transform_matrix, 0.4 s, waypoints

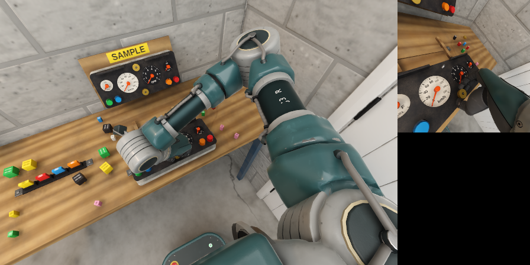R 398 -81 64, -1 -1 -100, 48 -87 0, 24, tips 15 29 124, 25 65 124, 7 72 126, -10 40 58, -21 40 52. Base. Camera 119 -33 587, 51 -24 -82, -43 -90 0
matrix: 0.875 0.485 -0.006 0.398 0.485 -0.875 -0.006 -0.081 -0.008 0.002 -1.000 0.064; gripper: 0.024; thumb: 0.015 0.029 0.124; index: 0.025 0.065 0.124; middle: 0.007 0.072 0.126; ring: -0.010 0.040 0.058; little: -0.021 0.040 0.052
base: 0.000 0.000 0.000

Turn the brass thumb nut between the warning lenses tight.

matrix: 0.872 0.489 -0.011 0.398 0.488 -0.873 -0.007 -0.080 -0.013 0.000 -1.000 0.064; gripper: 0.030; thumb: 0.015 0.024 0.124; index: 0.023 0.069 0.126; middle: 0.006 0.069 0.125; ring: -0.010 0.040 0.063; little: -0.021 0.039 0.059
base: 0.000 0.000 0.001
